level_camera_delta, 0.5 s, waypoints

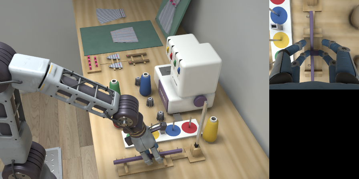R 59 889 662, 35 93 8, 22 0 -98, 42, tips 18 -29 147, 18 29 147, -18 17 149, -18 -18 150. Camera 944, 0 66 75, 100 1 0

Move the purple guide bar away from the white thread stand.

R501510500500500500501t500500500i500501500m500483495r500517494
